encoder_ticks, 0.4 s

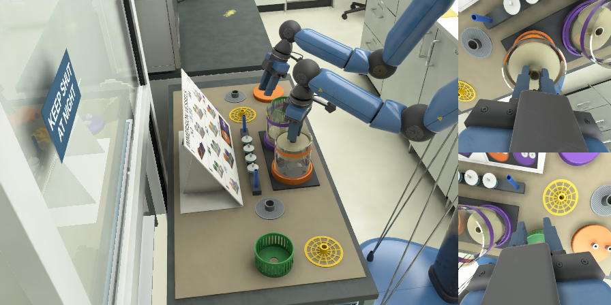R joints 28 17 93 17 -92 -44, 569 -399 149, 39 12 -91, 33 -94 2, 32. L joints -35 30 80 0 -103 1, 529 -102 169, 10 -7 -99, -57 -82 0, 20. Torso joints 832. Base. Camera 796 976 1026, -5 -77 -64, -99 10 -5
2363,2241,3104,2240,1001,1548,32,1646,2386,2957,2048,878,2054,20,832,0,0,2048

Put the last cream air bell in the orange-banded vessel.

2363,2241,3105,2240,1001,1549,32,1646,2367,2861,2049,995,2054,0,832,0,0,2048
